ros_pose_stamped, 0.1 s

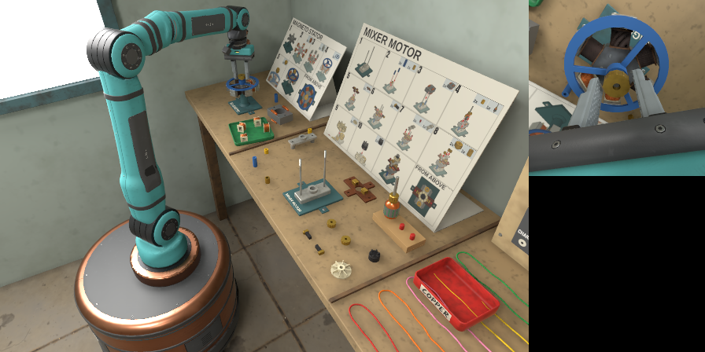R 358 524 139, -1 0 -100, -97 23 0, 38. Camera 545 -952 802, -7 78 -63, 100 3 -7
pose: {position: {x: 0.3581, y: 0.5236, z: 0.1389}, orientation: {x: 0.621, y: -0.783, z: 0.000, w: 0.003}}
gripper: {position: 0.0380}

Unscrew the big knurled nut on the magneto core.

pose: {position: {x: 0.3580, y: 0.5235, z: 0.1395}, orientation: {x: 0.365, y: -0.931, z: 0.002, w: 0.000}}
